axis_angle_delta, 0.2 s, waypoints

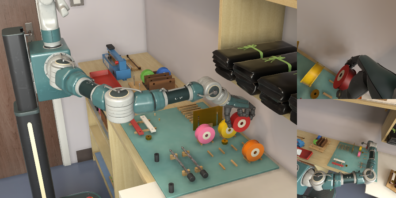R 667 -472 127, 21 0 -98, 98 1 21, 71, tips 15 5 125, 24 91 125, 6 91 125, -10 41 57, -21 41 52. Base. Camera -56 -1569 833, 28 86 -43, 94 -33 -4

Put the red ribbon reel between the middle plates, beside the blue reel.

position: -0.7 13.0 3.0; rotation: 0.13 0.90 0.41 0.2; gripper: 5.7; thumb: 0.1 1.1 0.0; index: -0.1 -0.5 0.0; middle: 0.0 -0.6 0.0; ring: -0.1 0.2 -0.2; little: 0.0 0.0 0.0
base: 0.0 0.0 0.0
